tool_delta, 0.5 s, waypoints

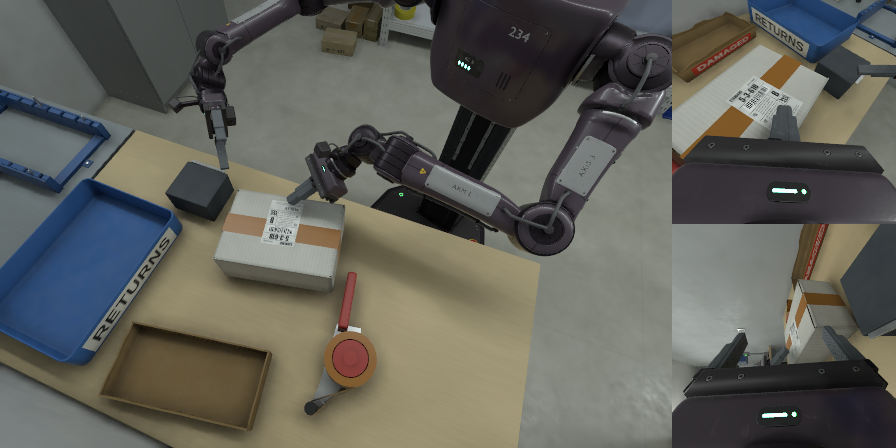R -257 655 547, 27 17 -95, -21 97 12, 110. L -91 694 443, -78 57 -27, -34 -1 94, 0. Base. Camera 834, 1 88 48, 100 -1 0

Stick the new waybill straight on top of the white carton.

R499499500 L494463408500500500566 B500500500
